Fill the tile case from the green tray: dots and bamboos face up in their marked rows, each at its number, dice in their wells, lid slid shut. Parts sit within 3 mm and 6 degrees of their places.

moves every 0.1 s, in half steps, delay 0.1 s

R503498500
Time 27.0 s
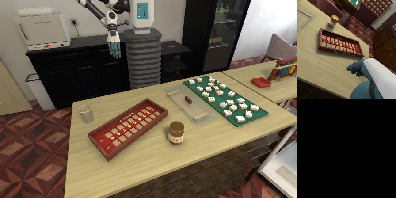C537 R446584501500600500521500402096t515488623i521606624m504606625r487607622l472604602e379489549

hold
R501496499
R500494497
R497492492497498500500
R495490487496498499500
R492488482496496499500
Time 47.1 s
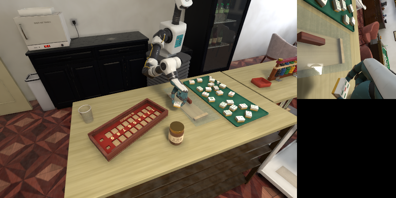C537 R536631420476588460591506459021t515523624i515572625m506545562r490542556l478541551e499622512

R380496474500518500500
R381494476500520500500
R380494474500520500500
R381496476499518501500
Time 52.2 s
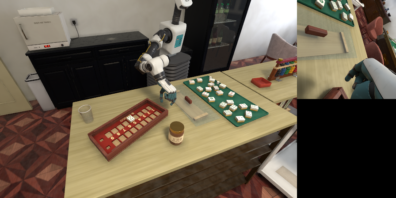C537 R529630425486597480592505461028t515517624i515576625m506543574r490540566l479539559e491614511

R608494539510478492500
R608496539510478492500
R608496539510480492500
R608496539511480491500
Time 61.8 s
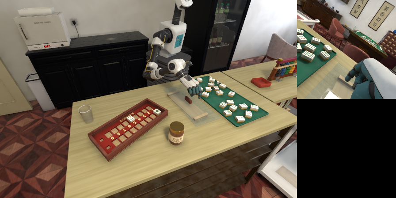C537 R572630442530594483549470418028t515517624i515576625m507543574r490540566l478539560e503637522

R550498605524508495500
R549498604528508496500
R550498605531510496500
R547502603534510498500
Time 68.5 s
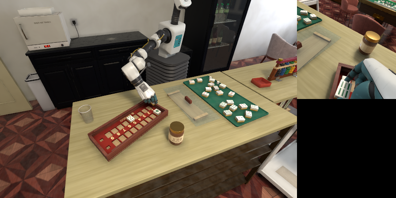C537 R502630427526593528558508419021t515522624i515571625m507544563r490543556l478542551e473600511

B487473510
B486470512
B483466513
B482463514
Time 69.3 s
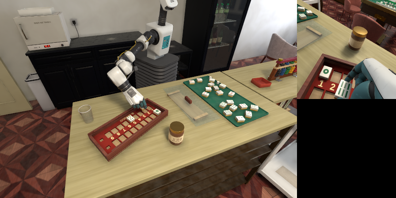C537 R487630416524592529563508423021t515522624i515571625m507544563r490543556l478542551e454600499

B480458516
B480458516
B481460515
B482462514
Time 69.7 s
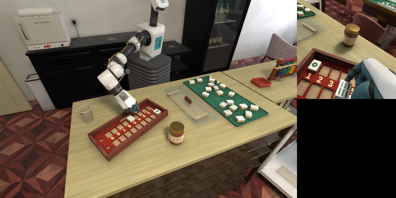C537 R478630409523592530567508426021t515522624i515571625m507544563r490543556l478542551e441600490

B483465513
B484468512
B486472511
B489477509
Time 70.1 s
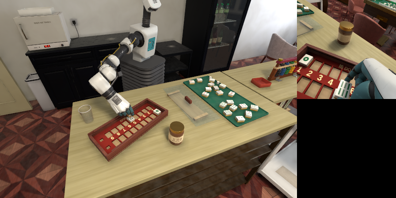C537 R470630402522592531570508429021t515522624i515571625m507544563r490543556l478542551e430600482

B491481507
B493486505
B496491504
hold
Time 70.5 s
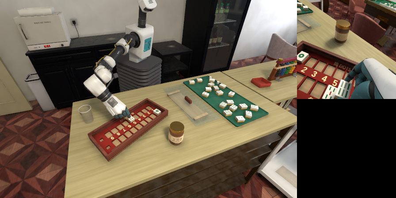C537 R466630399521592532571508430021t515522624i515571625m507544563r490543556l478542551e424600477

hold
hold
hold
hold
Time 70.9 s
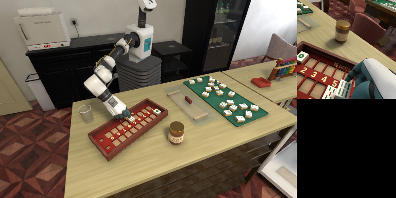C537 R467630399521593532571508430021t515522624i515571625m507544563r490543556l478542551e424600477

R489518503503500500500
R485538502504500498500
R487552502504502498500
R492548503504502498500
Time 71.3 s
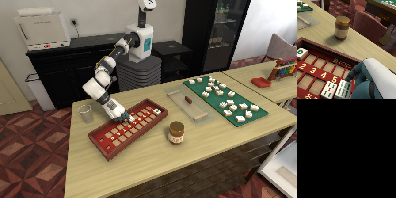C537 R465637398522592534571509430021t515522624i515571625m507544563r490543556l478542551e425601477

R497538506
R497524506
R499510504
hold
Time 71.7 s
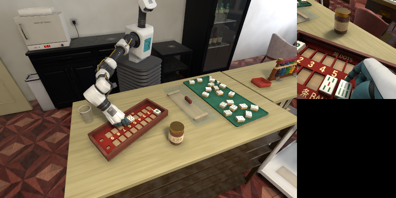C537 R464643398522591535571510430021t515522624i515571625m507544563r490543556l478542551e426603477

R500496506t499514498m500501500
hold
hold
Rt501507499i501493499
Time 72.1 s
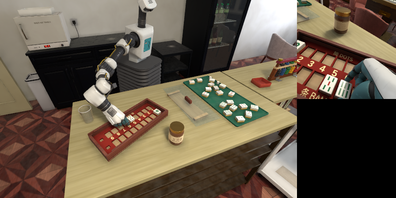C537 R464643398522591535571510430021t514522624i515571625m507545563r490543556l478542551e426604477

R500494506t501500500i500499500m500499500
R500492506t501498500i500502500
R502488504t500496500i500504500
R500482503
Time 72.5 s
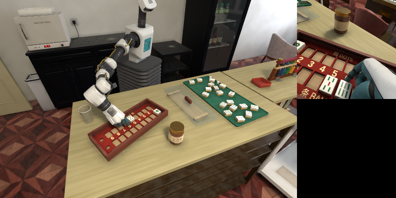C537 R464643398522591535571510430025t515520625i515574625m507544563r490543556l478542551e426603477

R502474504m500500501r500499501l500500501
R505460507i500501500m500499505r500499502
R512448511499498499500m500500506r500498506l501498505
R538448521496494499500t501499500m500500506r500499504l501499503
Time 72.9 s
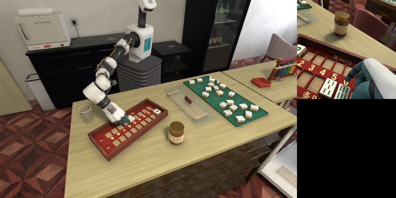C537 R465638398522591535571510430027t514518625i515576625m507544566r490542557l478541552e426602476

R568456532496490499500m500500506r500497504l501498505
R594472542494488500500r500499505l501499504
R607484543494488497500m500500503l501499504
R611494544494488497500r500501503l500500502
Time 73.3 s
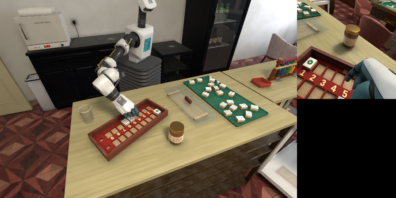C537 R479631404520592533575507434028t515517625i515576625m507544573r490540564l479539558e426603477

R613496546494486497500l500500501
R611496547494486497500
R611494547494486497500
R610496546494488497500
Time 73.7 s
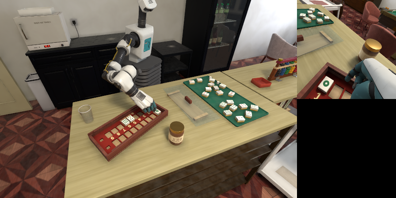C537 R504631413518593531582503442028t515517625i515576625m507544574r490540566l479539559e438614477

R613496546493488499500
R611496544493486499500
R611496547494486500500
R608496550494486497500
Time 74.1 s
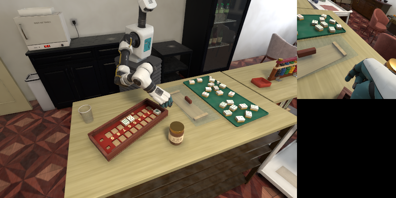C537 R526630422516594529587500450028t515517625i515576625m507544574r490540566l479539559e458621479

R606496556494486497500
R602496560494486497500
R599494563493488499500
R598496571493488499500
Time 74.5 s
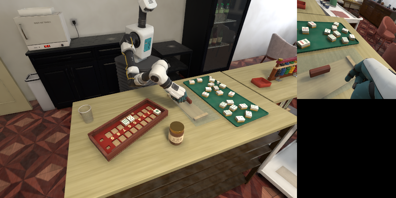C537 R547630433515595527591497458028t515517625i515576625m507544574r490540566l479539559e477626485

R595496573493488499500
R593498576494486497500
R593496576494486497500
R591496578494486500500
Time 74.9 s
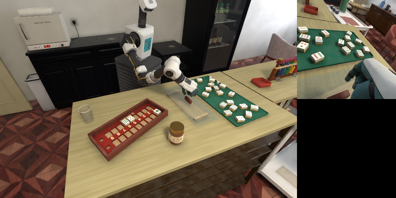C537 R566630447514596524594495467028t515517625i515576625m507544574r490540566l479539559e494628495

R593496576494486500500
R593496576493486499500
R593496576494488497500
R590498577494488497500
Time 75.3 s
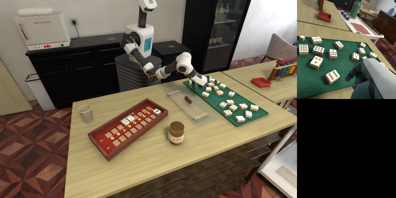C537 R584630462512597521597493476028t515517625i515576625m507544574r490540566l479539559e510626507

R591500575494488497500
R584512571493488499500
R571522559494490497500
R546536539496492499500
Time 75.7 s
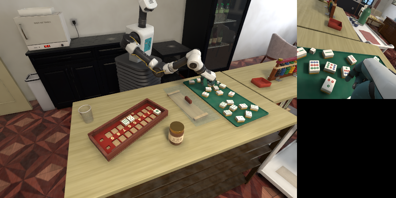C537 R601633475511598519598492484028t515517625i515576625m507544574r490540566l479539559e520622518

R524538522
R508526510499498499500
R502510504
hold
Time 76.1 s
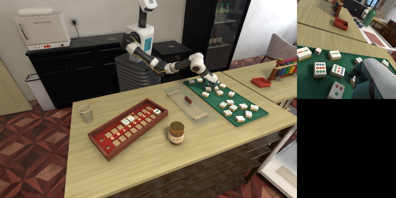C537 R604639478512598518599491487028t515517625i515576625m507544574r490540566l479539559e520623520

hold
hold
hold
R499496501
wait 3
R501508501t500498500i500502500
R501518501
R501524501
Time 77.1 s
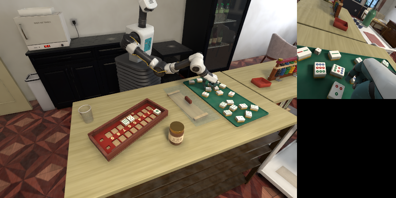C537 R604640477512598518599490487029t515516625i515577625m507544574r490540566l479539559e520624520

R500518503
R500510503
hold
hold
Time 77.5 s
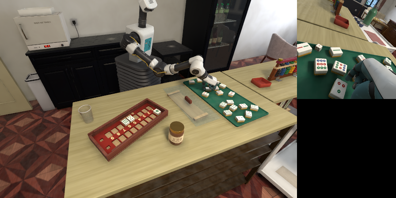C537 R604644477512598518599491486031t515515625i515578625m507544574r490540566l479539559e519625521

hold
Rt500506500i500495500
R499494501
R500496503t500506500i500495500
Rt500505500i500495500
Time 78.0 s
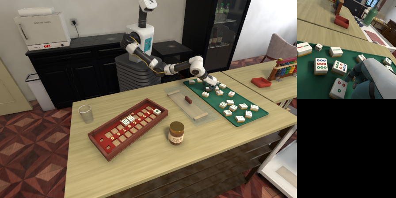C537 R604644477512598518599491487024t515520625i515574625m507544574r490540566l479539559e519625521

R500500503t500501500i500498500
Rt500505499i501495499
Rt501510498i502489498m500500497r500500497l500500498
R497496503t501515497i502486497l501500497
R497494503m500500497r500500497
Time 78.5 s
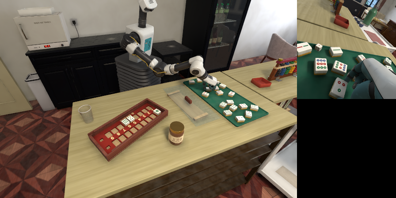C537 R604644477512598518599490486021t515522625i515572625m507544572r490540564l479539558e519624521

R500488503t501515497i502485497m500500497r500500497l501501497
R500468503m500500497r500500497
R497448500i501485497m500500497r500500497l500500498
R477434487m500500497r500500497l500500498
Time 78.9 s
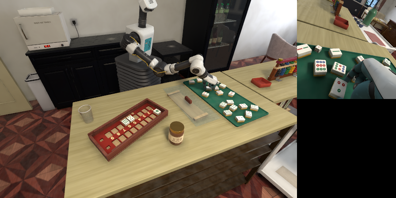C537 R604639477512598518599490487020t515522625i516571625m507544568r490540560l479540555e520623520

R455434472
R427454455m500500497r500501498l500501498
R413476445
R402492438
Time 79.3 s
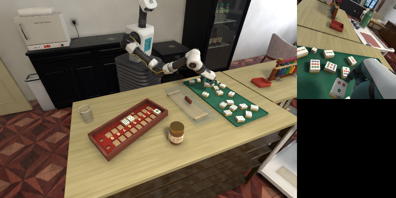C537 R592630469512598517599490486020t515522625i515571625m507544564r490541558l479540552e515624512

R402494438m500501498r499501499l500501499
R401496439
R402496438
R402496438500502500500r500501499
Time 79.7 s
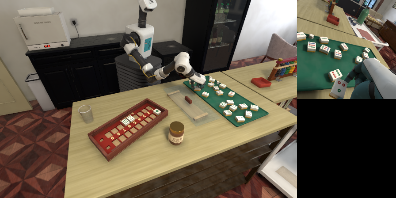C537 R575630458512598518599490486021t515522625i515571625m507545562r490542557l478541551e505628503

R402496438500504500500
R399498438500512500500
R402496438500520500500
R401498439500526500500
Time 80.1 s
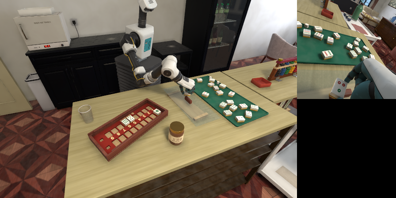C537 R555630445513598517598490481021t515522625i515571625m507545562r490542556l478541551e487630492

R401496439500526500500
R401496439500526500500
R402496438499526499500
R402496438499526499500
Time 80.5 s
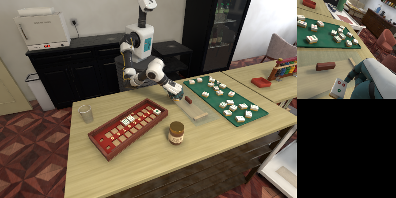C537 R534630430517598514592490462021t515522625i515571625m507545562r490542556l478541551e459628483

R401496439499526499500
R401496439500526500500
R401498439500526500500
R402498438499526499500
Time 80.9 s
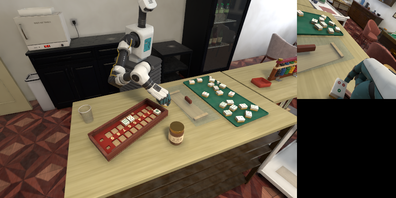C537 R514630417519598510584489446021t515522625i515571625m507545562r490542556l478541551e437619480

R405500441499524499500
R414516449499524499500
R432532459499522499500
R456546477500516500500
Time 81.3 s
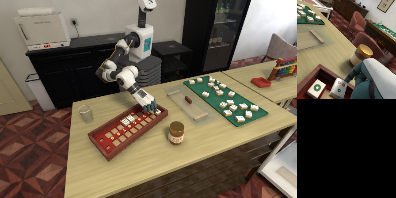C537 R499633407521597507575488435021t515522625i515571625m507545562r490542556l478541551e424610480

R480542490500510500500
R494528500
R499508501
hold
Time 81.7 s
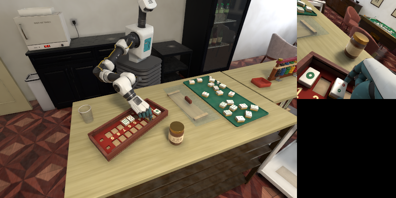C537 R495640404522597505570488430021t515522625i515571625m507545562r490542556l478541551e419609482

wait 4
R500496506
hold
hold
hold
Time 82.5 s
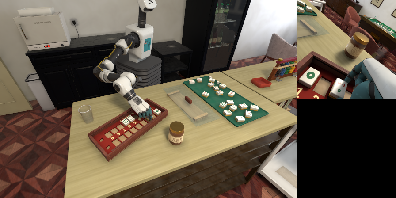C537 R495640404522597505570488430021t515522625i515571625m507545562r490542556l478541551e419609482

R499498501501500501500
R499502501503500503500
R499508501
R497512503
R497510503
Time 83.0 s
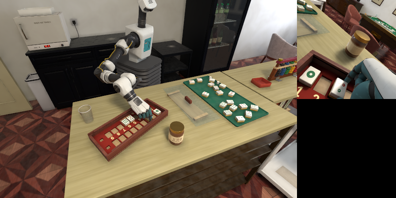C537 R495641404521598507571490430021t515522625i515571625m507545562r490542556l478541551e421611482

hold
hold
hold
Rt500508499i501493499
R500494503t500501500i500499500
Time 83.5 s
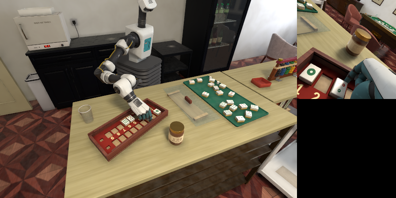C537 R494643404521598507571490430021t515522625i515571626m507545562r490542556l478541551e421612483

R499492504t500498500i500502500
R499488504t500496500i500504500
R499482504t500495500i500505500m500499503r500499502l500499501
R499474504m500498507r500497503l500499504
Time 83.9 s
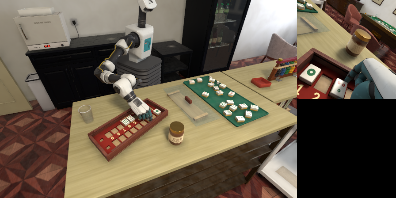C537 R494642404521598507571490430026t515519625i514575626m507545562r490542556l478541551e420611482

R500460506t500499500i500501500m500498507r500499506l500499503
R508446510m500500506r500499504l501499505
R528434520m499501505r500500503l501499504
R551430533r500500502l501499504
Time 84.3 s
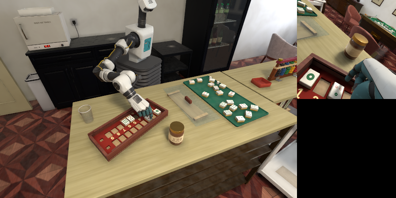C537 R495636405521598507571490430028t515517625i514577626m507543570r490540562l478540555e420608481

R574434546m500500502r500500502l500500502
R587440553m500500501r500500502
R592446557m500500501r500500502l500500501
R593450558r500500502
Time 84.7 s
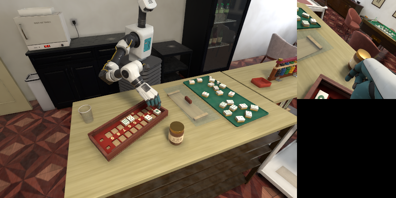C537 R510622414521598507571490430028t515517625i515577626m506543574r490540565l478539559e437618479

R595454559
R598460559
R599470561
R601478562
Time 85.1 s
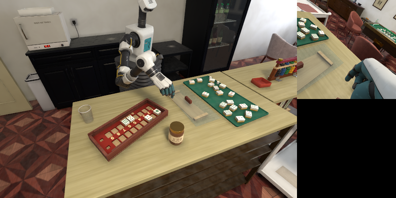C537 R529614425521598507570490430028t515517625i515577626m506543574r490540566l478539560e465625482

R602488563
R602494563
R603502562
R602508560
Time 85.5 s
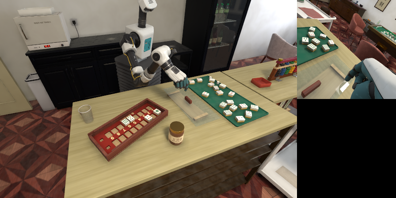C537 R549613437521598507571490430028t515517625i515577626m506543574r490540566l478539560e492628493

R599518561
R596528561
R595536559
R596542558
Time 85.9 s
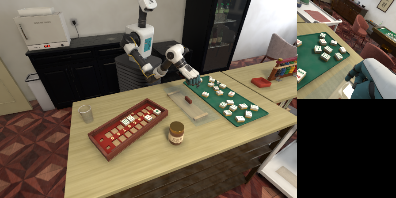C537 R566616447521598507571490430028t515517625i515577626m506543574r490540566l478539560e505628504

R593546555
R589548554500500500500
R577554549
R563556541
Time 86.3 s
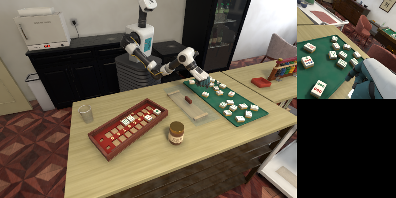C537 R587627459520598507571491430028t515517625i515577626m506543574r490540566l478539560e517628522

R541556526500502500500
R522548515
R507528507
hold
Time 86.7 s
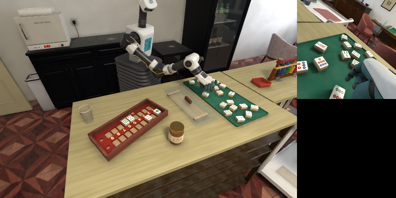C537 R595638463520598507570491429028t515517625i515577626m506543574r490540566l478539560e518630527

hold
hold
R499508501t500499500i501501500
R499520501
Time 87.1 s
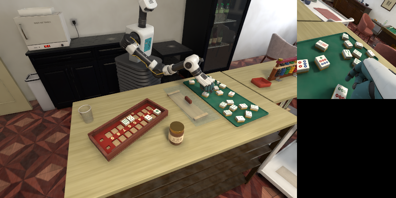C537 R595639463520598507570491429029t515517625i515577626m506543574r490540566l478539560e518630527

R497526503
R500518503
R500508503
hold
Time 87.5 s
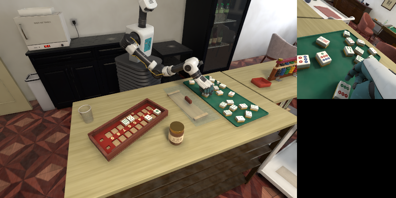C537 R595644463520598507570491429030t515516625i515578626m506543574r490540566l478539560e516632528

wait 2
Rt500506500i499494500
R500498503
Rt500506500i500494500
R500496503t500506499i500493499
